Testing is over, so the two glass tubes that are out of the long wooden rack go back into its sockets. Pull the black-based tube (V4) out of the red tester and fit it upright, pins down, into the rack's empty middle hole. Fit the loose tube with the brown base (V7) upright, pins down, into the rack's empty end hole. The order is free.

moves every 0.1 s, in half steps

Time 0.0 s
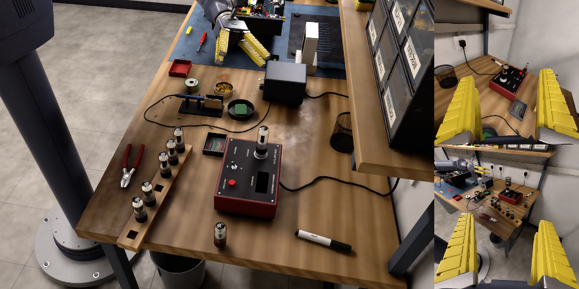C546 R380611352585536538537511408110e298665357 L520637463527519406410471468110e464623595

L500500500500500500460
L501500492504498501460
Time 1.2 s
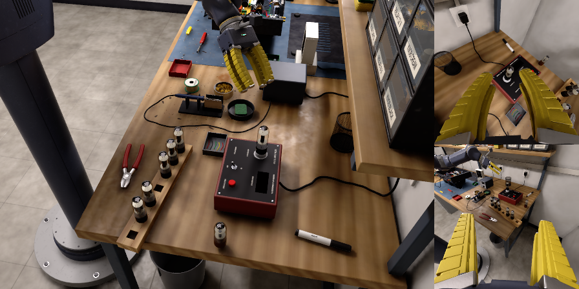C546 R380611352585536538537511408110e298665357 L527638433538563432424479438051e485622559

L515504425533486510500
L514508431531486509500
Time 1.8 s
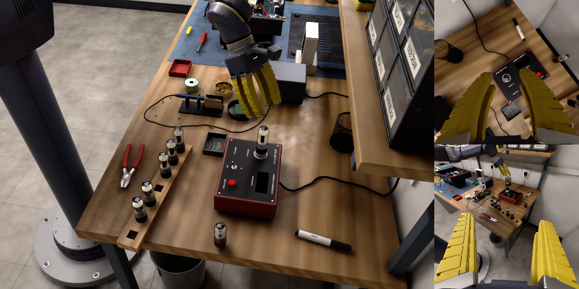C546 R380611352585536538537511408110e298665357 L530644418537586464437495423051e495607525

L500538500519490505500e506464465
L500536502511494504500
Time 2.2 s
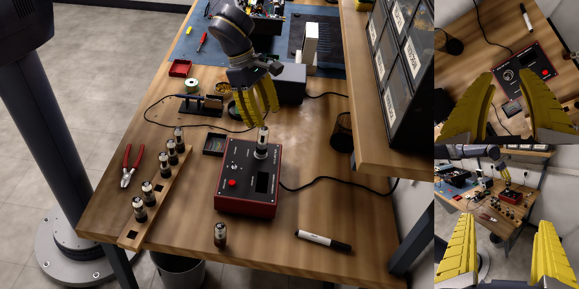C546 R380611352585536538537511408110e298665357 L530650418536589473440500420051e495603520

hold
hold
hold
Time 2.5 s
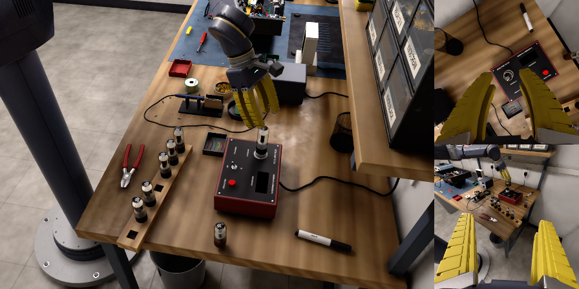C546 R380611352585536538537511408110e298665357 L530650418536589472440500420051e495603520

L505514493
L511528486
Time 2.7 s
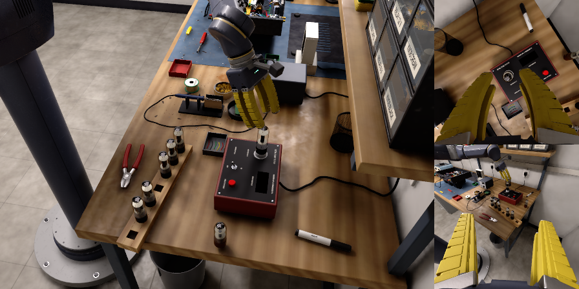C546 R380611352585536538537511408110e298665357 L531651418536589472440500420051e495604519

L509542485
L506550491
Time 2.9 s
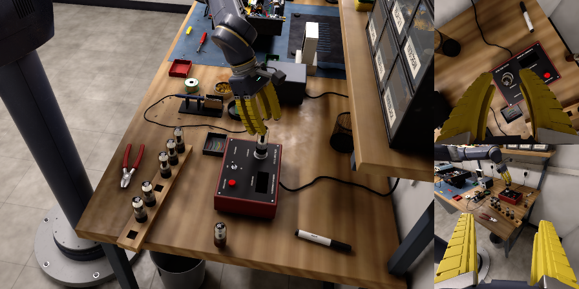C546 R380611352585536538537511408110e298665357 L532656416536589472440500420051e494606517

L503552494e495520493
L500552498500500500479e496508497
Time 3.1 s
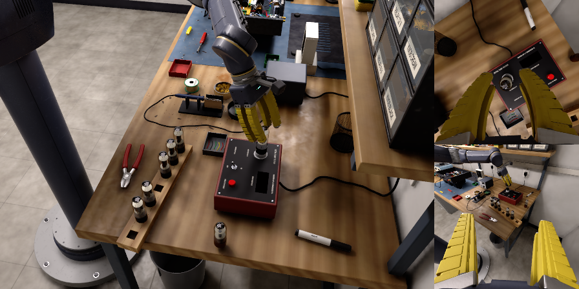C546 R380611352585536538537511408110e298665357 L532662415536589473440500420051e493609516

L500540500
L500528500
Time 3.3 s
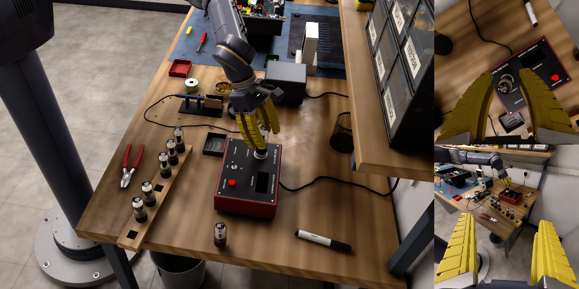C546 R380611352585536538537511408110e298665357 L532666415536589473440500420051e493610516

L500514500
hold
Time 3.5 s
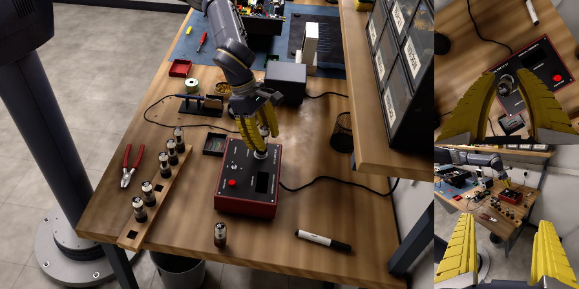C546 R380611352585536538537511408110e298665357 L532668415536589473440500420036e493611516

hold
L498500500500500500469
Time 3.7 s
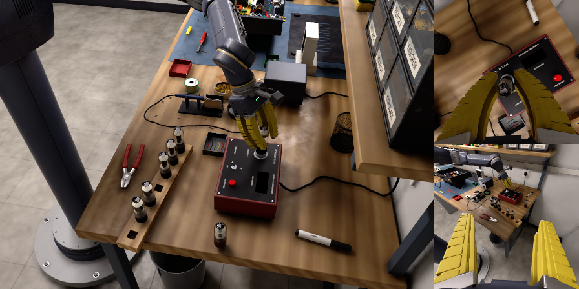C546 R380611352585536538537511408110e298665357 L533668415536589473440500420031e493611516

hold
hold
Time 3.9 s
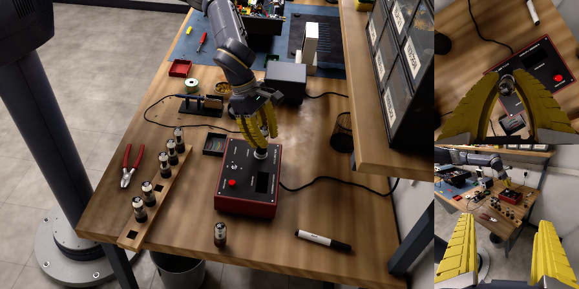C546 R380611352585536538537511408110e298665357 L533668416536589473440500420025e493611516

L496502497
L498492498
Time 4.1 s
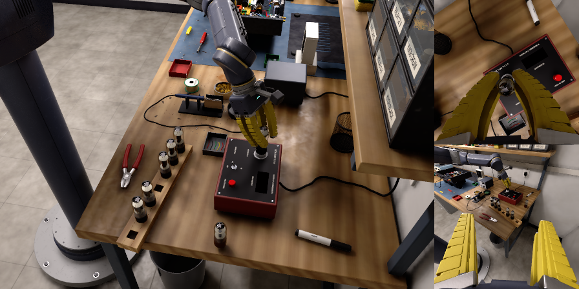C546 R380611352585536538537511408110e298665357 L533668416536589473440500420023e493611516

L499470496
L499458496
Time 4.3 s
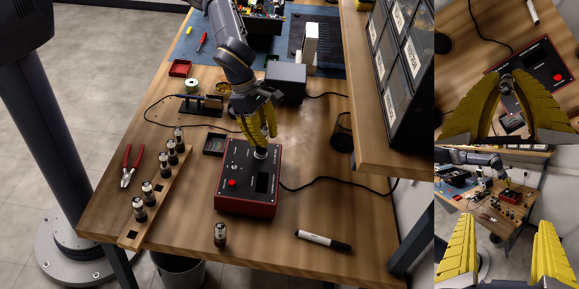C546 R380611352585536538537511408110e298665357 L533666415536589473440500420022e493609516

L498464500
L500490502
